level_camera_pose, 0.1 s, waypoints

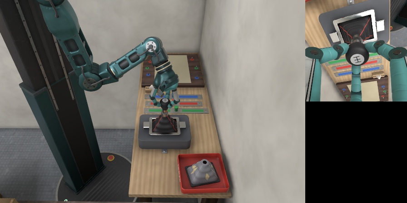R 45 673 736, 0 100 0, -71 0 70, 35, tips 0 -23 151, 23 13 152, -24 14 151. Base. Camera 883, -1 67 74, 100 1 0
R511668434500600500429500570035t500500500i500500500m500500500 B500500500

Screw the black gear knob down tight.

R511668434500600500436500576021t500526486i466481478m533480478
